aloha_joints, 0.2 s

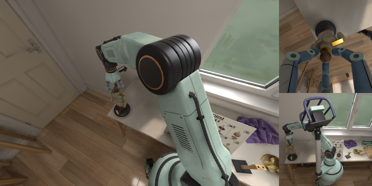R joints -33 33 77 -2 65 -150, 480 318 303, -1 2 -100, -100 -7 1, 34, tips 0 -25 146, 21 13 146, -22 13 146. Torso joints 304. Base. Camera 45 203 790, 61 -6 -79, -10 -99 0
[-0.579, 0.573, 1.350, -0.037, 1.134, -2.618, 0.24, 0.000, -0.025, 0.146, 0.021, 0.013, 0.146, -0.022, 0.013, 0.146, 0.304, 0.000, 0.000, 0.000]

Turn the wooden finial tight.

[-0.581, 0.572, 1.352, -0.043, 1.131, -2.858, 0.24, 0.000, -0.025, 0.146, 0.021, 0.013, 0.146, -0.022, 0.013, 0.146, 0.304, 0.000, 0.000, 0.000]
